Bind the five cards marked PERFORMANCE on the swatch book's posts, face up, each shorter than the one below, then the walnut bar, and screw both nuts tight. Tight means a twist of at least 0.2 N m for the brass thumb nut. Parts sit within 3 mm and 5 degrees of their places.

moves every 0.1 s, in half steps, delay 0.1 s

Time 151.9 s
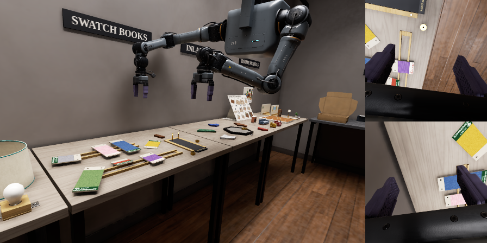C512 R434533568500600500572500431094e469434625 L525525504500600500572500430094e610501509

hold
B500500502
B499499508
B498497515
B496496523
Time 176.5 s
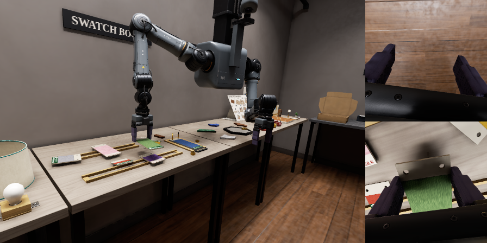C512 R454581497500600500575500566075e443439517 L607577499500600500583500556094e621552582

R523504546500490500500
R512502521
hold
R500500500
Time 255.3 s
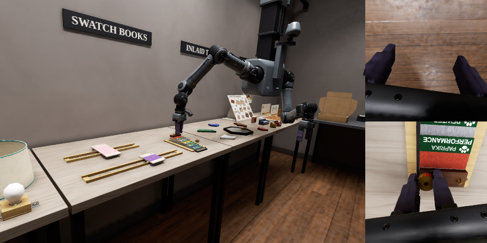C512 R499587564500600500432500427024e549459566 L707587569500600500583500556094e720563653

R500500500499608502500
R502500501499610502500
R502500501500610500500
R502500501500610500500
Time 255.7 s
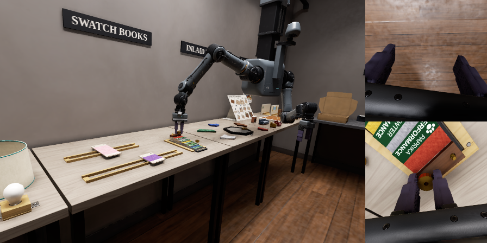C512 R498587564500600500400500491024e548457570 L707587569500600500583500556094e720563653

R502500501500608500500
R502500501500608500500
R502500501500610500500
R502500501500610500500
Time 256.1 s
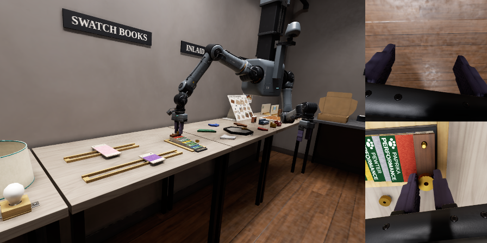C512 R498587564500600500427500568024e545456575 L707587569500600500583500556094e720563653

R502500501500608500500
R503500499500608500500
R503500499500610500500e483500538
R503500499500610500500
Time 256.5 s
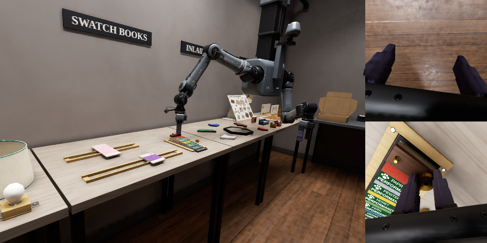C512 R498587564500600500502500600024e542455582 L707587569500600500583500556094e720563653

R503500499500608500500
R503500499500608500500
R501500498500610500500
R501500498500608500500
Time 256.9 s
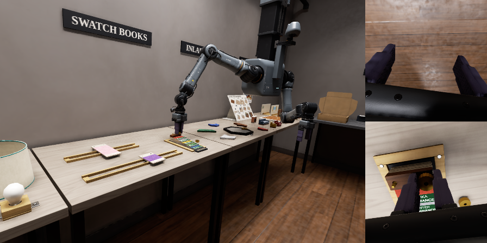C512 R498587564500600500576500566024e539456590 L707587569500600500583500556094e720563653

R501500498500608500500
R501500498500610500500
R500500500499610502500
R500500500499608502500
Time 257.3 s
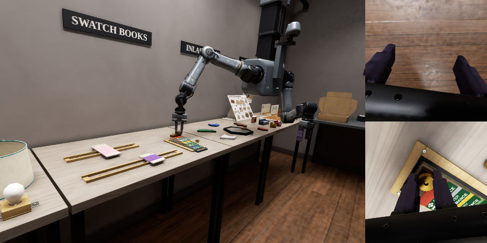C512 R499587564500600501599500488024e536459598 L707587569500600500583500556094e720563653

R498500499499608502500
R498500499499610502500
R498500499499608502500
R498500499499602502510
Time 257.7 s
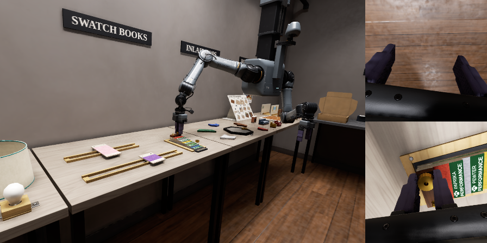C512 R499587564500600500557500418024e534464606 L707587569500600500583500556094e720563653

R498500499500562500509
R498500499500520500500
hold
hold
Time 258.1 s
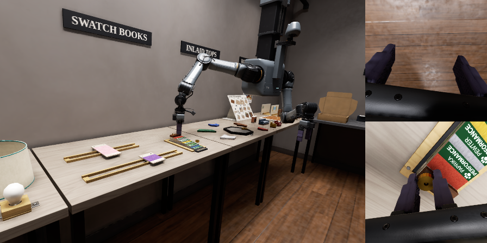C512 R499587564500600500512500401025e532468610 L707587569500600500583500556094e720563653

R500500500
R500500500500492500500
R500500500500454500500
R500500500500412500500
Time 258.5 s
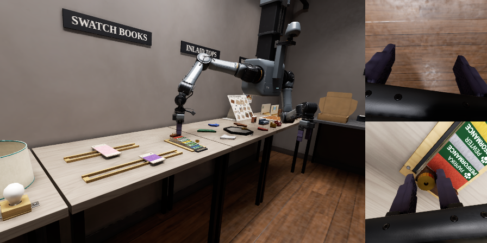C512 R499587564500600500515500401033e532468609 L707587569500600500583500556094e720563653

R500500500500394500500
R502500501500392500500
R502500501500392500500
R500500500500390500500
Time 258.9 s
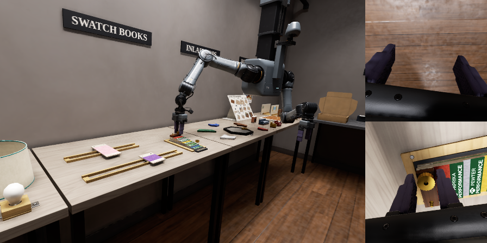C512 R499587564500600500584500445033e535461602 L707587569500600500583500556094e720563653

R500500500500390500500
R500500500500392500500
R500500500500392500500
R500500500500392500500
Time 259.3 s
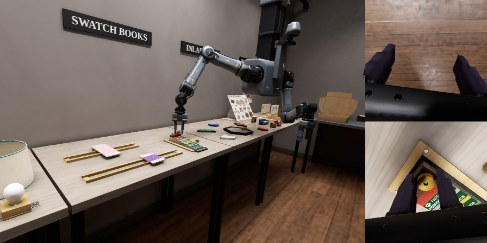C512 R499587564500600500599500515033e537458596 L707587569500600500583500556094e720563653

R500500500500392500500
R501500498500390500500
R500500500500390500500
R500500500500392500500
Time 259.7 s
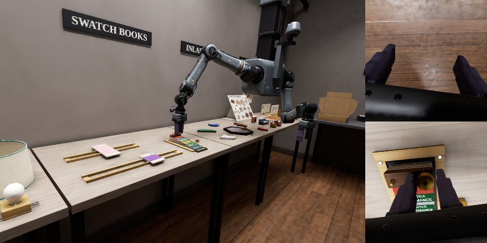C512 R499587564500600500554500584033e540455588 L707587569500600500583500556094e720563653

R500500500500392500500
R500500500500392500500
R500500500500392500500
R498500499500390500500
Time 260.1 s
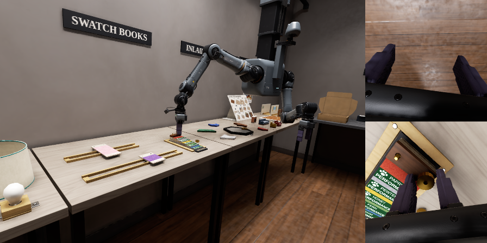C512 R499588564500600500474500597033e543455580 L707587569500600500583500556094e720563653

R500500500500390500500
R500500500500392500500
R500500500500392500500
R500500500500392500500
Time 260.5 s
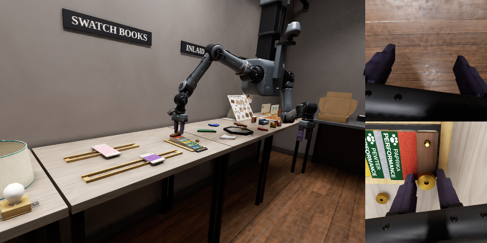C512 R499587564500600500411500545033e546456573 L707587569500600500583500556094e720563653

R500500500500392500500
R500500500500390500500
R500500500500390500500
R500500500500392500500
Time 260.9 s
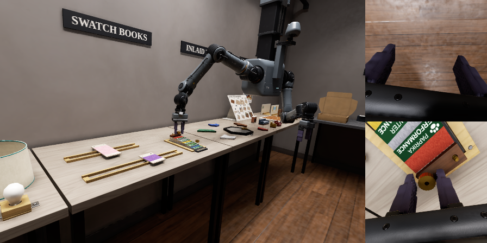C512 R499587564500600500407500464033e549458568 L707587569500600500583500556094e720563653

R500500500501392498500
R500500500501392498500
R500500500500390500500
R500500500500390500500
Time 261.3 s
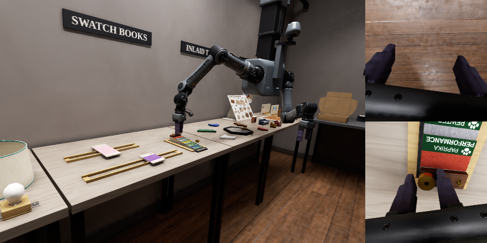C512 R499587564500600500464500407033e551461563 L707587569500600500583500556094e720563653

R500500500500392500500
R500500500500400500500
R499500502500438500500
R500500500500478500500
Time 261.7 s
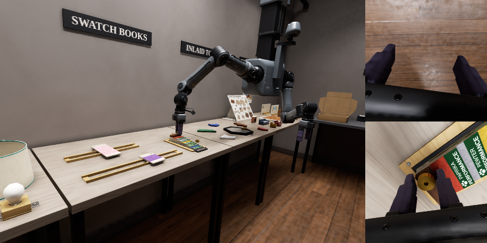C512 R499587564500600500548500412033e553464559 L707587569500600500583500556094e720563653

hold
R500500500500500500480
hold
hold
hold
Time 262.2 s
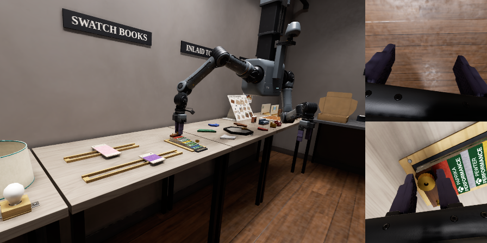C512 R499587564500600500552500415033e553464559 L707587569500600500583500556094e720563653

hold
hold
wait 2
R500500500500546500500e495488511
R500500500500590500500
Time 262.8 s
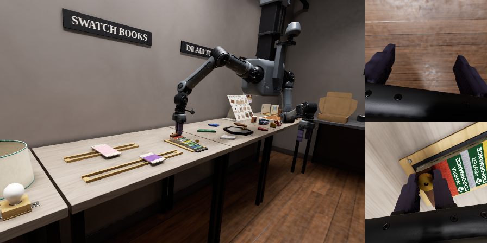C512 R499587564500600500548500412024e553463560 L707587569500600500583500556094e720563653

R500500500500604500500
R500500500500604500500
R499500502500604500500
R499500502500604500500
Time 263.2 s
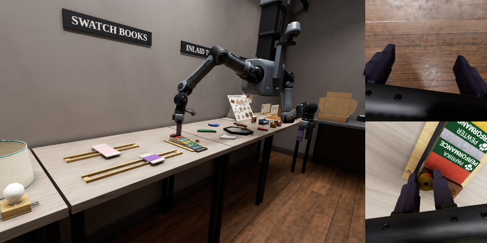C512 R499587564500600500480500402024e551461563 L707587569500600500583500556094e720563653

R499500502500606500500
R500500500500606500500
R500500500500606500500
R500500500500604500500
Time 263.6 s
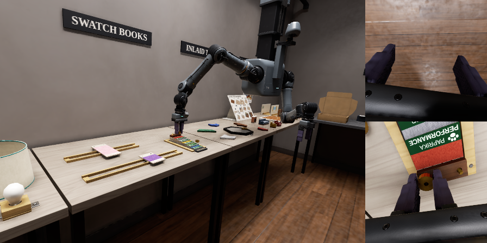C512 R499588564500600500411500455024e549459568 L707587569500600500583500556094e720563653

R501500503500604500500
R501500503500606500500
R502500501500604500500
R502500501500604500500
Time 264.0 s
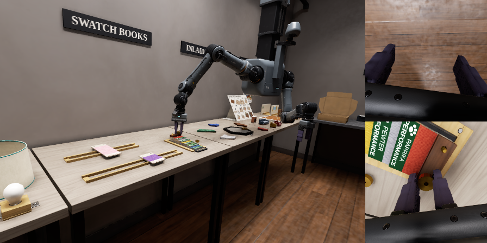C512 R498588564500600500406500533024e546457573 L707587569500600500583500556094e720563653

R502500501500606500500
R502500501500604500500e485492533
R502500501500604500500
R502500501500604500500
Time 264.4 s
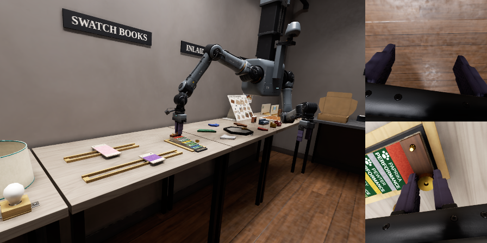C512 R498588564500600500450500586024e544456577 L707587569500600500583500556094e720563653

R503500499500604500500
R503500499500606500500
R503500499500606500500
R503500499500604500500
